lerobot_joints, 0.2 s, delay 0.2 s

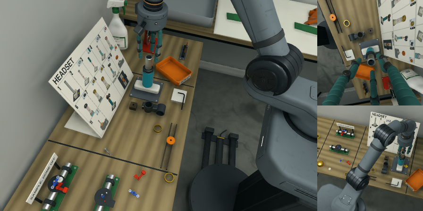R joints 2 16 39 91 -16 58 17, 610 -130 227, 1 -1 -100, 77 64 0, 57. Torso joints 815. Base. Camera 341 475 792, 19 -56 -81, -90 -42 8
{"j1.pos": 1.7, "j2.pos": 15.7, "j3.pos": 39.0, "j4.pos": 90.6, "j5.pos": -16.0, "j6.pos": 58.5, "j7.pos": 17.2, "grip.pos": 45, "t1.pos": 814.9, "forward.pos": 0.0, "left.pos": 0.0, "turn_left.pos": 0.0}

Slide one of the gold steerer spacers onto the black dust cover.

{"j1.pos": -5.3, "j2.pos": 18.6, "j3.pos": 28.5, "j4.pos": 107.8, "j5.pos": -13.6, "j6.pos": 50.6, "j7.pos": 26.2, "grip.pos": 45, "t1.pos": 814.8, "forward.pos": 0.0, "left.pos": -0.1, "turn_left.pos": 0.0}
